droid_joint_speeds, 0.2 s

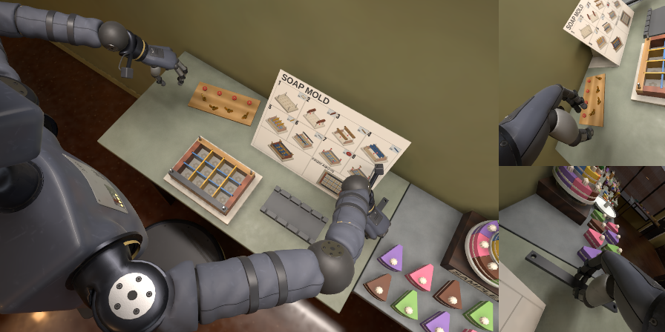R joints 75 33 -119 54 -118 67 -57, 617 -424 55, 1 0 -100, 14 -99 0, 13, tips 15 32 124, 24 60 126, 6 60 126, -10 42 57, -22 41 52. L joints 41 82 -62 123 62 -40 17, 441 300 202, 0 0 -100, -87 50 0, 37, tips 15 -21 125, 23 -72 126, 6 -73 125, -10 -40 66, -21 -39 60. Torso joints 879. Base. Camera 200 -334 1054, 25 28 -93, 75 -66 1

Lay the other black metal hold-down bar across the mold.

[0.34, 0.19, 0.10, 0.89, 0.22, 0.95, 0.89, 1.00, 0.000, 0.000, 0.000, 0.000, 0.000, 0.000, 0.000, 0.000, 0.000, 0.000, 0.000, 0.000, 0.000, 0.000, 0.000, 0.00, -0.01, 0.00, -0.01, 0.01, -0.01, -0.01, 0.62, 0.000, 0.000, 0.000, 0.000, 0.000, 0.000, 0.000, 0.000, 0.000, 0.000, 0.000, 0.000, 0.000, 0.000, 0.000, 0.000, 0.000, 0.000, 0.00]
